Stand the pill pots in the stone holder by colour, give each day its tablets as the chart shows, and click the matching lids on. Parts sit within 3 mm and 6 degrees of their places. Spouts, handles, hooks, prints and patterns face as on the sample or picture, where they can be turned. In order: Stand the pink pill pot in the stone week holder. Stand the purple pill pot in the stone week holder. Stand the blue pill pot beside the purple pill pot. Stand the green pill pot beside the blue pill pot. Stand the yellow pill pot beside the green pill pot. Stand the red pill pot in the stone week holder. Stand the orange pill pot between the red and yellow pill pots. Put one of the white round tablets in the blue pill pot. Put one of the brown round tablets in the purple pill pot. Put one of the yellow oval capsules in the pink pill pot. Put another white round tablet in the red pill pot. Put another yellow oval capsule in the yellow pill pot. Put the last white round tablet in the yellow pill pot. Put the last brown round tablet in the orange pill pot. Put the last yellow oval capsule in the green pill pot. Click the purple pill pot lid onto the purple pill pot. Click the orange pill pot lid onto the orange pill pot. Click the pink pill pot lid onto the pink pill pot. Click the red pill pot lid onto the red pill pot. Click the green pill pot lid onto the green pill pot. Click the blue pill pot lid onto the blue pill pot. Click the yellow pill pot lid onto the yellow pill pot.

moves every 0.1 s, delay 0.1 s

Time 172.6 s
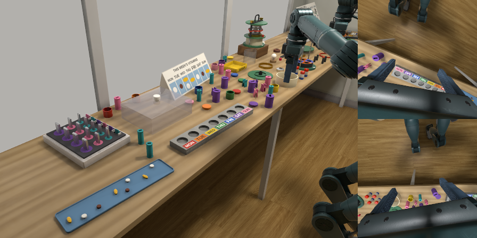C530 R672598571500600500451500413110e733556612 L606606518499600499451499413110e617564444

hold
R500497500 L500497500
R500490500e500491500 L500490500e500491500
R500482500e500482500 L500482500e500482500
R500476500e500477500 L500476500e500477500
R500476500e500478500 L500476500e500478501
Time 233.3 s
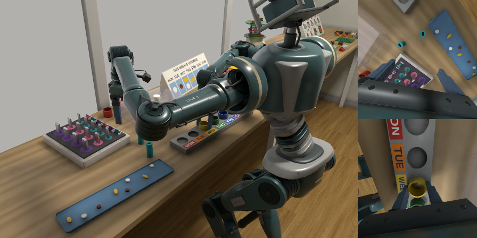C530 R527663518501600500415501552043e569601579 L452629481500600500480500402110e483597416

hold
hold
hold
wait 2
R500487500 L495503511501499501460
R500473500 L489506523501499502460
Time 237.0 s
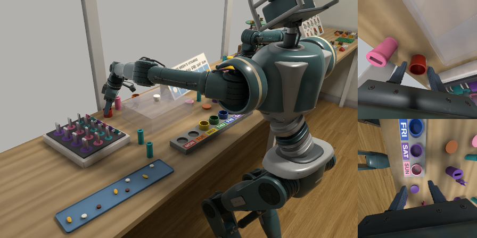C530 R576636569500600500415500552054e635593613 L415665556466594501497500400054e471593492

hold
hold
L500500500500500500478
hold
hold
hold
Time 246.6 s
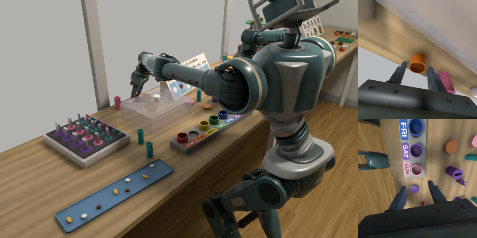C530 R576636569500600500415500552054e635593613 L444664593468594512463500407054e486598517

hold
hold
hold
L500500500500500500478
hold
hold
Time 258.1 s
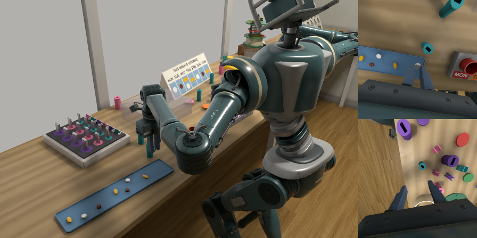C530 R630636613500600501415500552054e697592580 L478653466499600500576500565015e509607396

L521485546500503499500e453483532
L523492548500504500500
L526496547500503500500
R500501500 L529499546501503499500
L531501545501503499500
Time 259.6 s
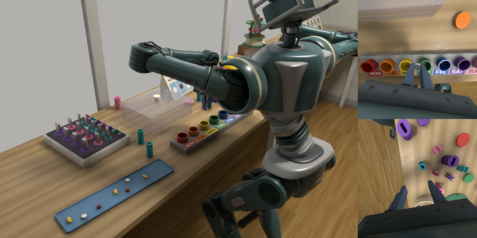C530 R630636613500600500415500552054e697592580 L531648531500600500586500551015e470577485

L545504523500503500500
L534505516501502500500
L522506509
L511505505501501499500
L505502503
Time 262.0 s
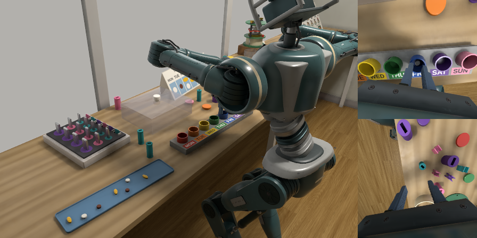C530 R630636613500600500415500552054e697592580 L549659542500600501588500547026e483582512

hold
hold
hold
hold
L494489497500500500495
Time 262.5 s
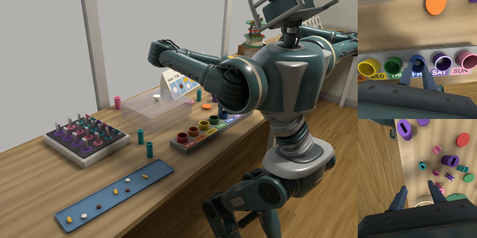C530 R630636613500600500415500552054e697592580 L549659542500600501588500547026e483582512

L485480493
L470481485e479486464
L458488478
L452493473
L452496471
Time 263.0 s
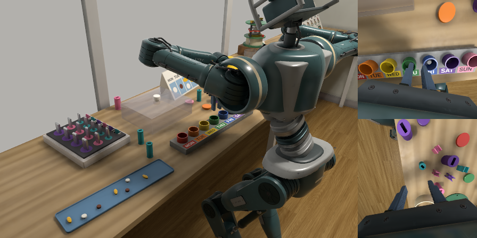C530 R630636613500600500415500552054e697592580 L538652536500600501588499547021e475578497

L453498469
L454500468e489507430
L455500466e496508427
L456500465
L458500464
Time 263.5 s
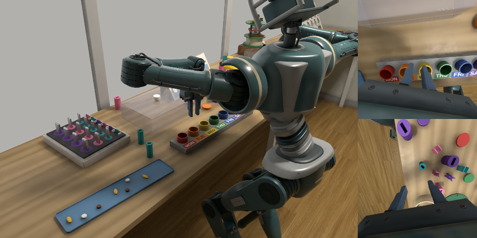C530 R630636613500600500415500552054e697593580 L512650519501600501588499547021e467581459

L459501462
L460500459500500501500
L461500458
L463500457
L465500456
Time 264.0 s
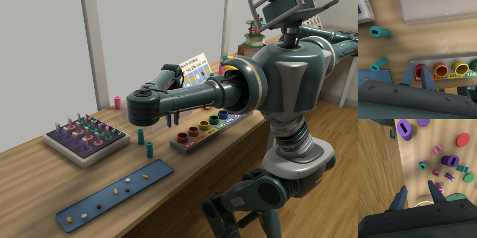C530 R630636613500600500415500552054e697593580 L491650497501600501588499547021e478593422

L466500453e540526460
L468500452
L470500452
L472500450
L474500449499500501500
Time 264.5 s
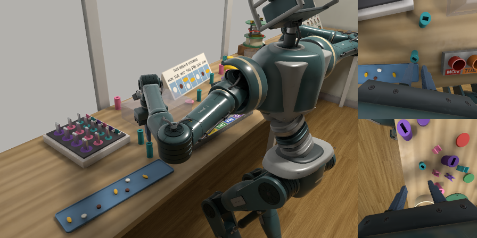C530 R630636613500600500415500552054e697592580 L474651472501600501588499547021e499606401

L476500448
L478502447e530498485
L480505448e526489487
L482510449e524489489
L484515452e519496493
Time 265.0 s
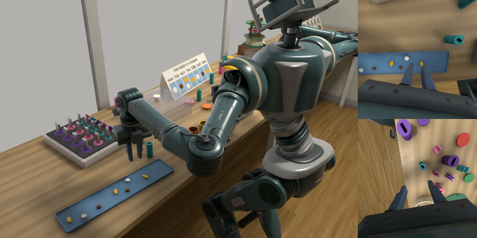C530 R630636613500600500415500552054e697593580 L462652444501600501588499547021e517606393

L489518466e513501496
L495518483
L498512494499500501500
L499507497
hold
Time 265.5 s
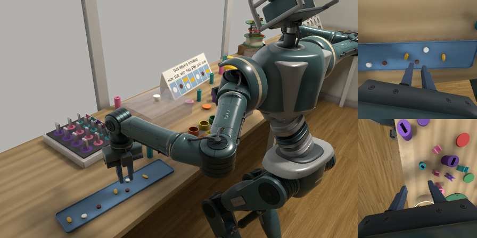C530 R630636613500600500415500552054e697592580 L458660429501600500588499547021e523605390

hold
hold
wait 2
L501507500
L501514500
L501517500
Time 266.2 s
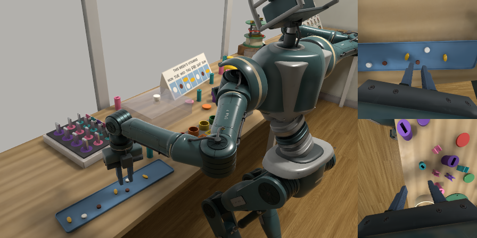C530 R630636613500600500415500552054e697592580 L458662429500600500588500547021e523605390

L501517501e500506501
L500514501e500506501
L500509500
hold
L500501500
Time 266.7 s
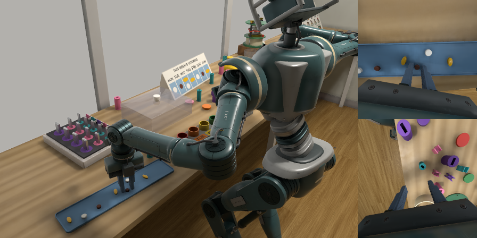C530 R630636613500600500415500552054e697592580 L458669429500600500588500547021e523607391

hold
hold
L500500500500500500488
hold
hold
hold
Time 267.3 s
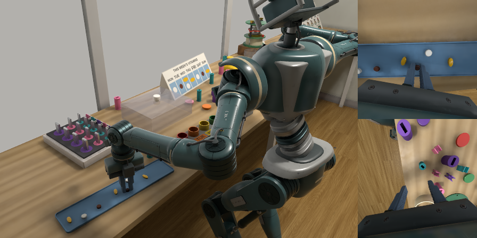C530 R630636613500600500415500552054e697592580 L458670429500600500588500547013e523607391

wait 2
L500486501
L501472504
L505462515e495496501
L508460527e489498503
L512467538e483497505
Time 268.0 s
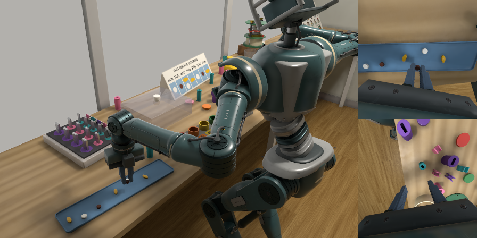C530 R630636613500600500415500552054e697592580 L459659432500600500588500547013e522605391

L515477546e478496507
L518487551e473496510
L519493552e470496513
L521497551e469495514
L523499551e466492518
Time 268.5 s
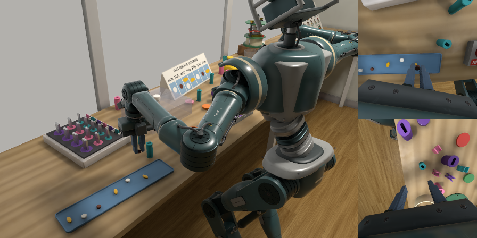C530 R630636613500600500415500552054e697592580 L467648456500600499588501547013e510603395

L525501550e464491522
L526500549e462489527
L527500548501499499500
L529500547
L531500547
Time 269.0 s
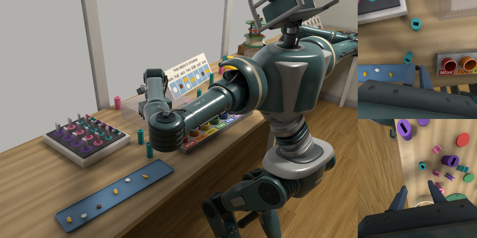C530 R630636613500600500415500552054e697593580 L480648483500600500588501548013e490598408

L533500545
L534500544
L535500543e472485560
L536500541e478484564
L538499540e485484569
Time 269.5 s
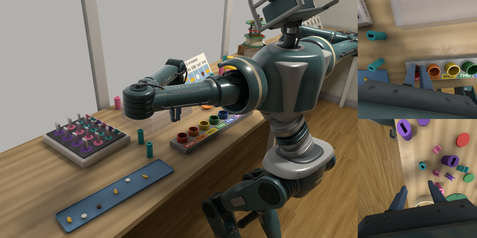C530 R630636613500600500415500552054e697593580 L498648507500600500588500548013e471590437

L540500539500500499500
L541500537
L542500536
L543500535
L545500533e518492565
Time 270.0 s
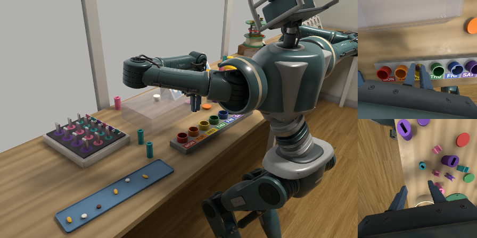C530 R630636613500600500415500552054e697593580 L519648528500600500588500548013e467584474

L546499532
L547500530
L548501528
L548502527
L546503525
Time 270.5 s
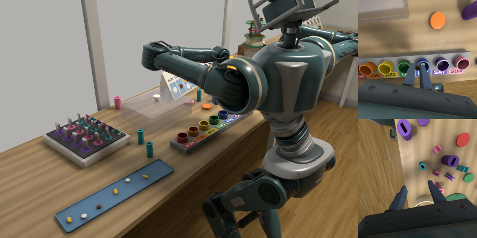C530 R630636613500600500415500552054e697593580 L544648545500600500588500548013e480582507

L535505518
L523506511
L512505506
L505503503
hold
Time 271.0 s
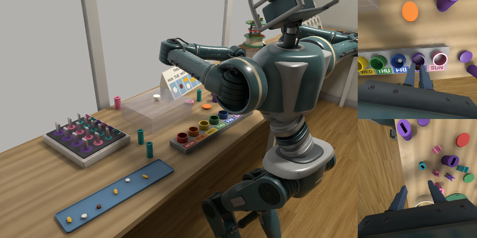C530 R630636613500600500415500552054e697593580 L560650554500600500588500548013e493584522

L500500500
L500500500
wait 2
L500506500
L500512501
L499516501
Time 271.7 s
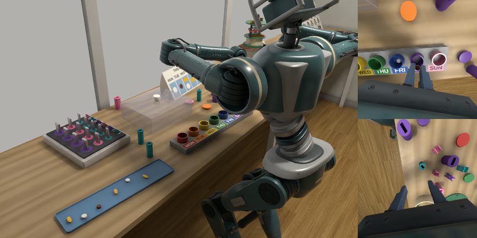C530 R630636613500600500415500552054e697593580 L561652554500600500588500548013e493584523

L499516501
L500512500
L501507500
L500504500
hold
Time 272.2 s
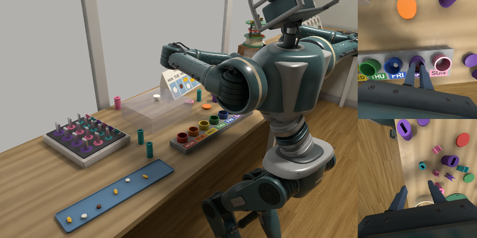C530 R630636613500600500415500552054e697593580 L561658554500600500588500548013e493588524

hold
hold
L500499500500500500511
hold
L500500500
hold
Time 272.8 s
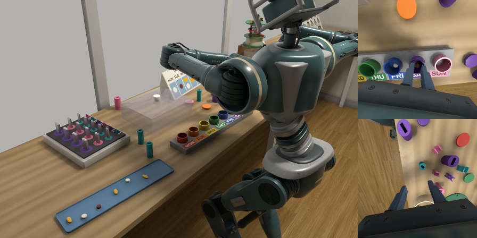C530 R630636613500600500415500552054e697593580 L561659554500600500588500548022e493588523

hold
hold
hold
hold
L494490497500499500495
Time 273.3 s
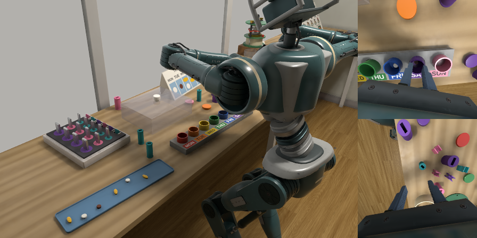C530 R630636613500600500415500552054e697593580 L561659554500600500588500548024e493589523

L486480493500498500500
L471480486500497500500
L459487479500496500500
L453493475500496500500e464493454
L453496472500496500500e468494450
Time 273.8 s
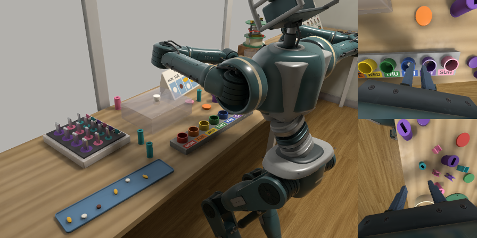C530 R630636613500600500415500552054e697593580 L549652549500600501586500552019e483584513

L454499470499496500500
L455500469499495500500
L456500467500495501500
L457500466500496501500
L458500464500496501500
